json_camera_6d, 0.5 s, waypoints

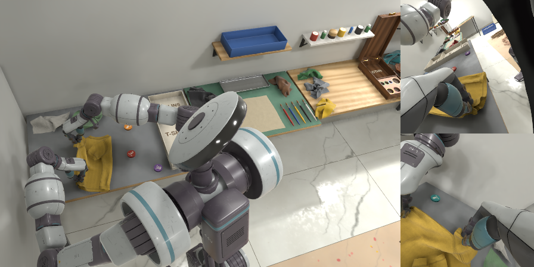R -620 32 1730, -11 61 78, -97 10 -22, 0, tips 22 49 154, 31 64 156, 5 60 154. L -574 213 1643, -10 62 78, -85 36 -39, 0, tips 19 -49 154, 31 -62 155, 6 -62 154. Base. Camera 1531, 10 -61 -78
{"right": {"position": [-0.620, 0.032, 1.730], "rotation": [0.211, 0.787, -0.580, -0.971, 0.100, -0.217], "gripper": 0.000, "thumb": [0.022, 0.049, 0.154], "index": [0.031, 0.064, 0.156], "middle": [0.005, 0.060, 0.154]}, "left": {"position": [-0.574, 0.213, 1.643], "rotation": [0.519, 0.702, -0.488, -0.849, 0.357, -0.389], "gripper": 0.000, "thumb": [0.019, -0.049, 0.154], "index": [0.031, -0.062, 0.155], "middle": [0.006, -0.062, 0.154]}, "base": [0.000, 0.000, 0.000]}

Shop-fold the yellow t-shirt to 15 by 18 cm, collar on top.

{"right": {"position": [-0.581, 0.043, 1.764], "rotation": [0.211, 0.787, -0.579, -0.971, 0.098, -0.219], "gripper": 0.000, "thumb": [0.026, 0.084, 0.139], "index": [0.028, 0.040, 0.145], "middle": [0.007, 0.050, 0.148]}, "left": {"position": [-0.564, 0.218, 1.657], "rotation": [0.484, 0.716, -0.503, -0.872, 0.345, -0.348], "gripper": 0.000, "thumb": [0.025, -0.084, 0.138], "index": [0.028, -0.039, 0.144], "middle": [0.007, -0.053, 0.149]}, "base": [0.000, 0.000, 0.000]}
